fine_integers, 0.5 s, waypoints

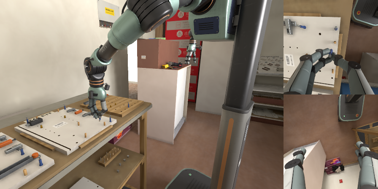R 351 -380 280, 0 0 -100, 0 100 0, 126, tips 0 -75 146, 12 74 147, -12 74 147. L 341 551 95, 12 -5 -99, -96 -26 -11, 0, tips 0 6 145, 12 -10 147, -12 -3 145. Base. Camera -255 897 393, 65 -70 -29, -73 -68 0
35088,-37965,27993,0,-31394,-18,12610,0,-7490,14558,1151,7364,14673,-1152,7364,14673,34118,55136,9485,-24524,18885,-1970,0,0,568,14471,1151,-957,14661,-1152,-308,14500,0,0,0

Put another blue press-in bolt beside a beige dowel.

35078,-37936,28005,0,-31395,-24,12610,0,-7487,14559,1151,7360,14675,-1151,7360,14675,30468,66422,8292,-24436,18825,-2035,58,0,465,14470,1151,-458,14461,-1151,-309,14601,2,-2,-1
